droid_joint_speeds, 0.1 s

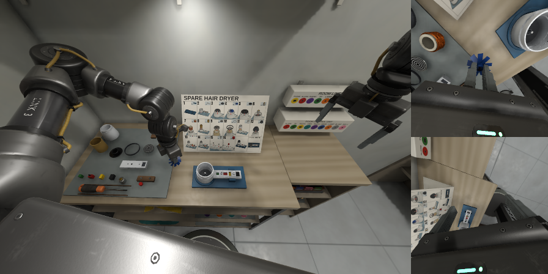R joints 141 35 -133 110 -68 34 -157, 485 -311 340, 0 0 -100, -73 -69 0, 110. L joints 100 33 -115 126 -69 -4 137, 417 223 106, 0 0 -100, -69 -72 0, 14. Torso joints 745. Base. Camera 126 16 638, 64 14 -76, 21 -98 0

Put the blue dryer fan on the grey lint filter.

[-0.01, 0.00, -0.01, -0.01, 0.00, 0.00, -0.01, 0.00, 0.11, -0.59, 0.26, -0.06, -0.10, 0.25, 0.53, 0.91, 0.001, 0.000, 0.000, 0.00]
